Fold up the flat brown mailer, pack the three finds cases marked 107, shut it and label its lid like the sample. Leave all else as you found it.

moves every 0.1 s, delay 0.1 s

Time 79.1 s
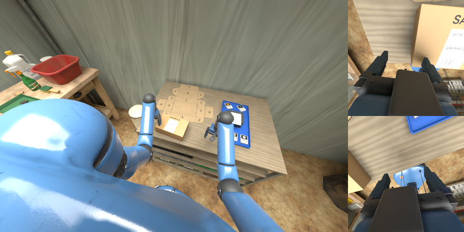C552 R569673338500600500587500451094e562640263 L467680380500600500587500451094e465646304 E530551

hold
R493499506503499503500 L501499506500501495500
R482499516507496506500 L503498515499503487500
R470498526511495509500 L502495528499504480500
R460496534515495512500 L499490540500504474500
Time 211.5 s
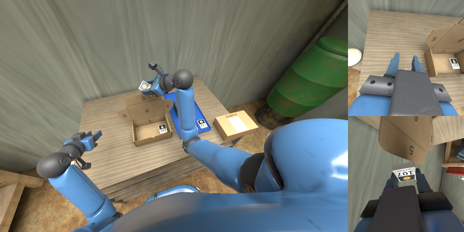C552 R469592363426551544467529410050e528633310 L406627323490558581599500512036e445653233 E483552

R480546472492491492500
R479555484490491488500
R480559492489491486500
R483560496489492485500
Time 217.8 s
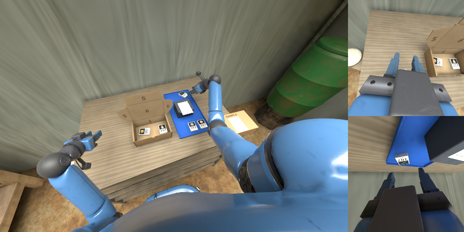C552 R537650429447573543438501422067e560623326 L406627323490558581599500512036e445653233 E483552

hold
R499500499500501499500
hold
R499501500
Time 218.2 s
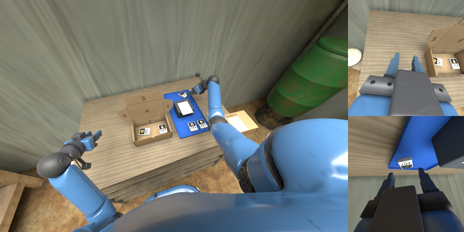C552 R537654432448574542437500422067e560620329 L406627323490558581599500512036e445653233 E483552

hold
R499501501
R495507505500499500500
R489515509
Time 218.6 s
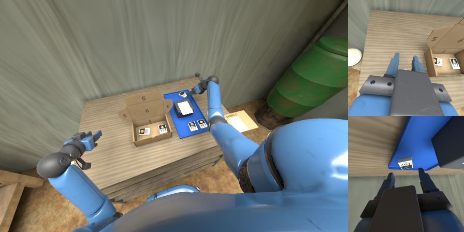C552 R536655432448574542437500422067e560620328 L406627323490558581599500512036e445653233 E483552

R485521512
R484523514500499500500
R487519512
R490513508
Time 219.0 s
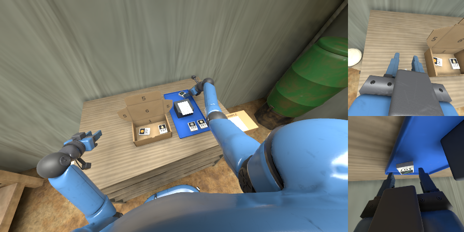C552 R531663437447574541438499421067e557613334 L406627323490558581599500512036e445653233 E483552

R493509505
R496505503
R498503502
hold
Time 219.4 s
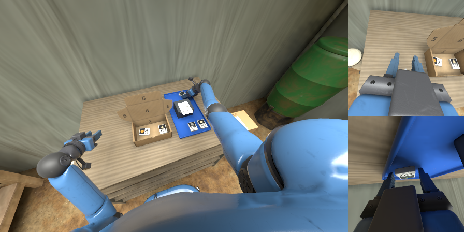C552 R527668440447574541438500421067e556606338 L406627323490558581599500512036e445653233 E483552

hold
hold
R500499499501500500496
hold
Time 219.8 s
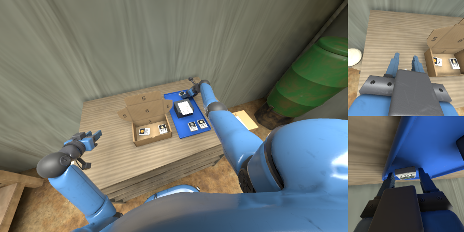C552 R527668440447574541438500421067e555605339 L406627323490558581599500512036e445653233 E483552

hold
R500499500500500500496
hold
R500500500500500500496
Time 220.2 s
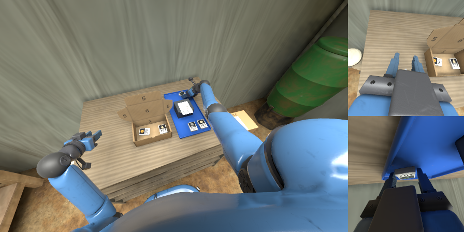C552 R527668440447574542438500421059e555606338 L406627323490558581599500512036e445653233 E483552

hold
R500499500500500500496
hold
R501500500500500500496
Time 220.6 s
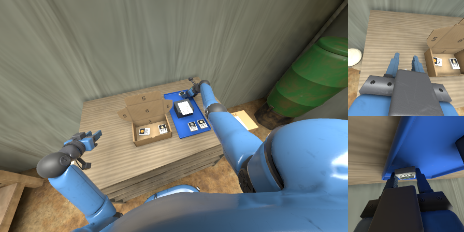C552 R527668440447574542438500421051e555606338 L406627323490558581599500512036e445653233 E483552

hold
R500500500500500500496
hold
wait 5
R500493500
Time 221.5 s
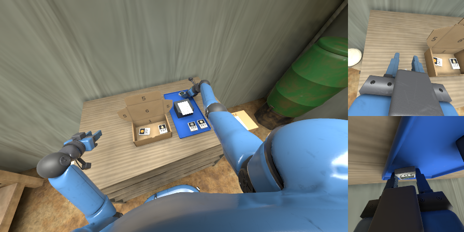C552 R527668440447574542438500421050e555606338 L406627323490558581599500512036e445653233 E483552

R500484500
R500476498
R500471496
R499467491
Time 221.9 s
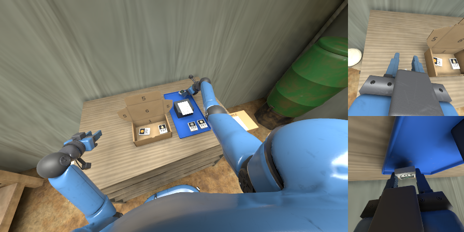C552 R527662440447574542438500421050e555609336 L406627323490558581599500512036e445653233 E483552

R498465485
R498469484
R498476487
R499487492
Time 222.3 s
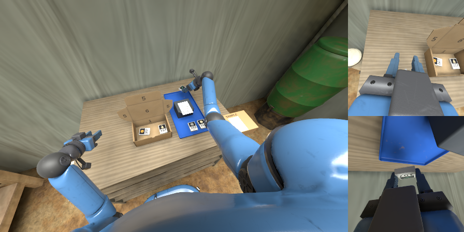C552 R527648435448574542438501421050e555617331 L406627323490558581599500512036e445653233 E483552

hold
hold
hold
R500499500
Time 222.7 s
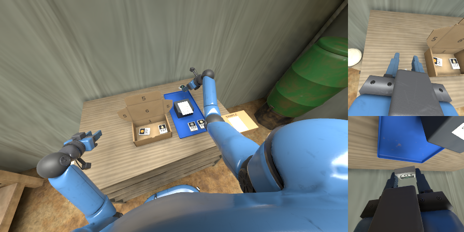C552 R526645433447574541438500421050e555618330 L406627323490558581599500512036e445653233 E483552

R500495500e500496500 L500496500e500497500
R500489500e500490500 L500490500e500490500
R500483500e500483500 L500483499e500483500
R500478499e500480500 L500478499e499480501
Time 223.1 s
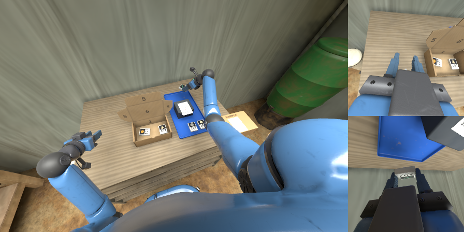C552 R526644433447574542438500421050e555618330 L406627323490558581599500512036e445653233 E483552

R500474499e500478501 L500473500e496479505
R500476500e500479501 L500476500e497479503
R500479500e500479500 L500480500e500480500
R500479500e500480500 L500479500e500480500
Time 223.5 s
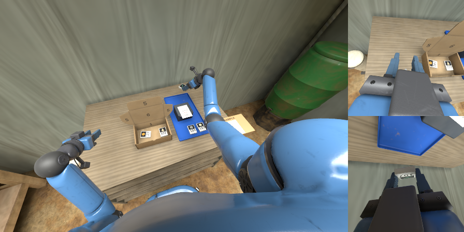C552 R526643433447574541438500421050e555618331 L406626323490558581599500512036e443653235 E483552

R500479500e500480500 L500479499e500480500
R500480500e500480500 L500480499e500480499
R500481499e500480500 L500481500e501480499
R500480499e500480500 L500480500e500480500
